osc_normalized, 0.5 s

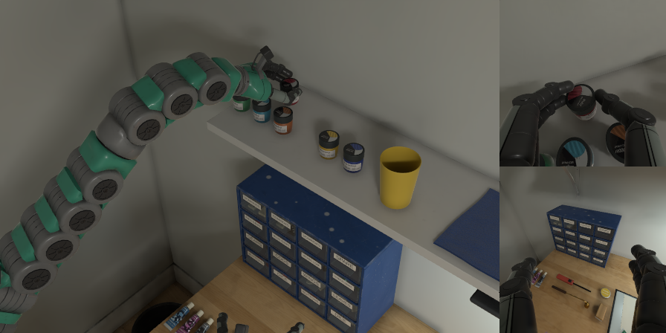R 526 -231 1168, 83 43 -36, 48 -87 6, 126, tips 0 -75 146, 12 74 147, -12 74 147. L 905 49 1384, 88 -9 -47, -23 -95 -23, 31, tips 0 24 146, 12 -20 146, -12 -28 147. Camera 69 -754 2204, 49 56 -67, 72 -69 -5

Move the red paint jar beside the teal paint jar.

[0.000, 0.000, 0.000, 0.000, 0.000, 0.000, -1.00, 0.000, 0.000, 0.000, 0.000, 0.000, 0.000, 0.000, 0.000, 0.000, -0.032, 0.250, -0.062, -0.001, 0.028, 0.374, 0.74, 0.000, 0.000, 0.000, 0.000, 0.000, 0.000, 0.000, 0.009, 0.000]
